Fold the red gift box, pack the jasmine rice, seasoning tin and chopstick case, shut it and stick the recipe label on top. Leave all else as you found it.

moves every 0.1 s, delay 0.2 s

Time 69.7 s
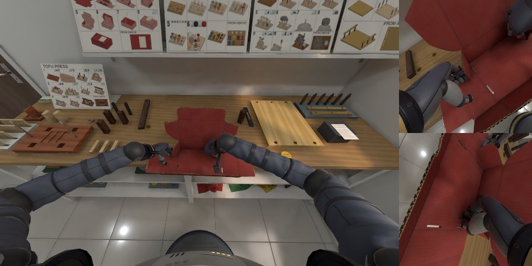C548 R521653347542588522415529544000t514535624i521548625m503547622r488545619l474550608e592603290 L463650340522597498478503402042t515480624i521422626m504426625r488425622l472424610e382596271 E500548

L532499512527498502500i500501499
L529498520526497502500i500502499
L524499524523497502500i500502499e531530494
L514500517515498502500
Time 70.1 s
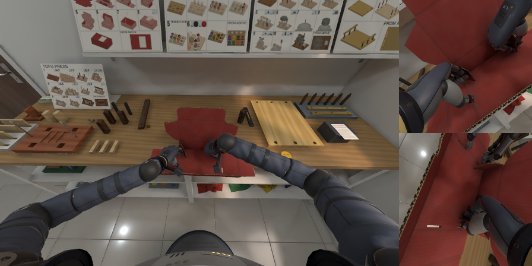C548 R521653347542588522415529544000t514535624i521548625m503547622r488545619l474550608e592603290 L477649343521592534480538410042t515481624i521423626m504426625r488425622l472424610e393612265 E500548

L503500507504499501500i500501500m500499500
L489490494489501499500i500501500
L480481485479503498500i500501500m500498500
L484485487483503499500i500501500
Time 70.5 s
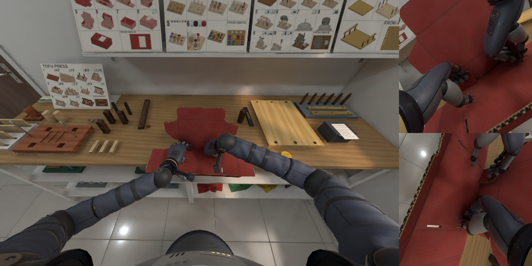C548 R521653347542588522415529544000t514535624i521548625m503547622r488545619l474550608e591603290 L481647348518586547482550416041t515481624i521425625m504427625r488425622l472424610e395613266 E500548

hold
hold
Lm500501500
hold
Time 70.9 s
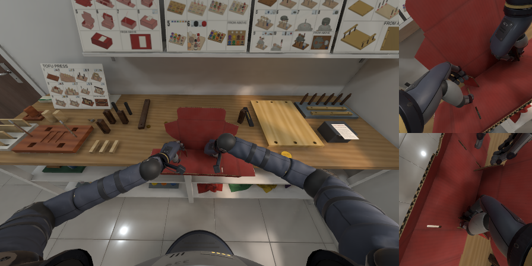C548 R521653348542588522415529544000t514535624i521548625m503547622r488545619l474550608e592603290 L476642343521593530480535408041t515481624i521426625m504425625r488425622l472424610e389607268 E500548

hold
L500502503
L500503504499500500500
hold
hold
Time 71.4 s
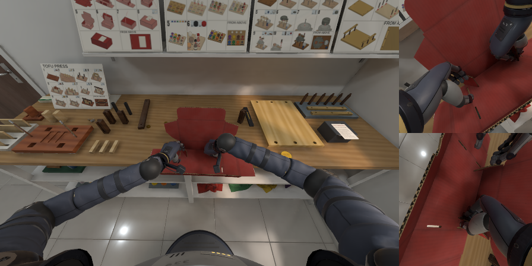C548 R521653348542588522415529544000t514535624i521548625m503547622r488545619l474550608e592603290 L476642343521593530480534408040t515481624i521426625m504426625r488425622l472424610e389606268 E500548

L499498501499501500500i500499500
L488484494496503498500
L476471485493504496500e466464494
L471475472495503496500e462462479
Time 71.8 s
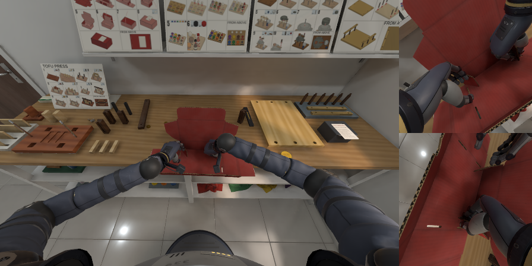C548 R521653347542588522415529544000t514535624i521548625m503547622r488545619l474550608e591603290 L475641342522593528479533408040t515481624i521426625m504426625r488425622l472424610e386603268 E500548

L471488460499500497500e465468464
L473501454502499498500
L477510457504498499500
L487524475503499499500
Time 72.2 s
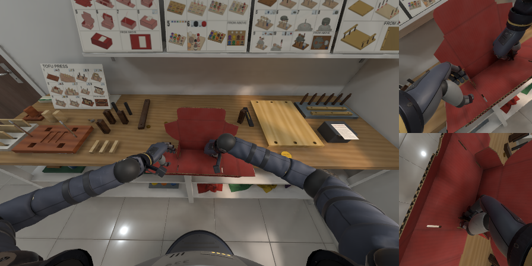C548 R521653347542588522415529544000t514535624i521548625m503547622r488545619l474549608e592603290 L463633328527593524478530407041t515481624i521425625m504426625r488425622l472424610e371589255 E500548

L497536497
L501537513
L501529521
L500513528497500501500
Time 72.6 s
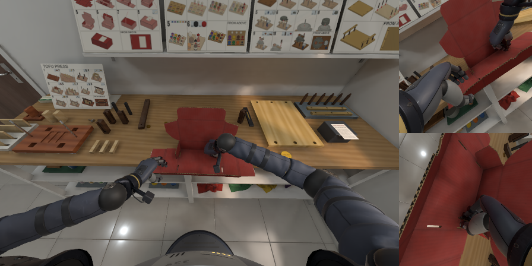C548 R521653348542588522415529544000t514535624i521548625m503547622r488545619l474550608e592603290 L458643320528592528479534408041t515481624i521425625m504426625r488425622l472424610e371592247 E500548

L501500532494499501500
L505495534492499502500
L511497534491500502500e512500538
L518499531489500502500t500498500
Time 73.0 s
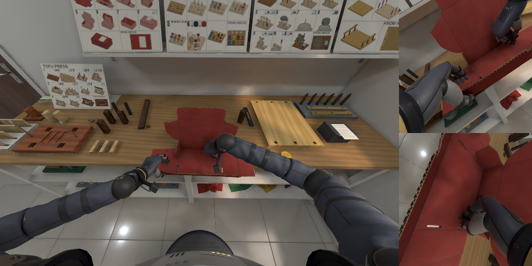C548 R521653348542588522415529544000t514535624i521548625m503547622r488545619l474550608e592603290 L459648331527594523480529406042t515482624i521425625m504426625r488425622l472424610e375594257 E500548

L523501526487500503500t500497500
L528501519486500504500
L532501512486500505500t501497500
L533499503486500507500t501497500
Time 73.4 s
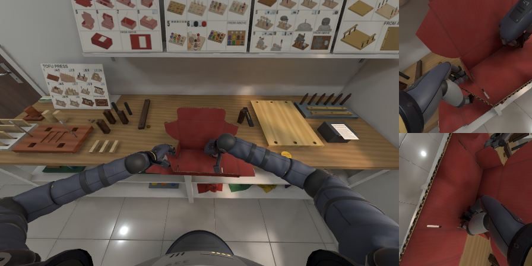C548 R521653347542588522415529544000t514535624i521548625m503547622r488545619l474550608e592603290 L467647342523597506479511403042t514482624i521425625m504426625r488425622l472424610e384596274 E500548

L533497495487501510500
L530496488488501511500
L524496486490501510500t502499500m500499500
L507488498497500503500e507494511
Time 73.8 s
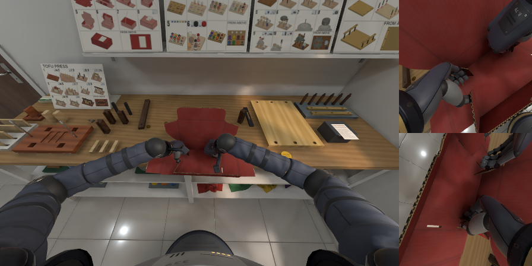C548 R521653347542588522415529544000t514535624i521548625m503547622r488545619l474550608e592603290 L480646340511599487478490403039t514480624i521425625m504426625r488425622l472424610e398599288 E500548

L492482511504499496500e487489499
L489487512504499495500t501501500e486493495
L495496506
Lt500502500
